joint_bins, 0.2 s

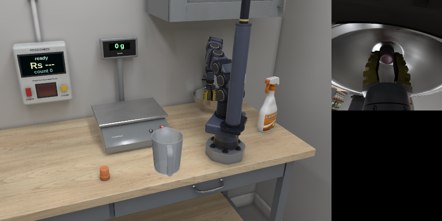R joints 40 24 19 12 -13 21 -24, 214 -443 42, -5 10 -99, -71 -71 -4, 29. Camera -245 1134 721, 38 -82 -42, -91 -42 1

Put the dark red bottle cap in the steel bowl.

128 128 128 128 128 128 128 147
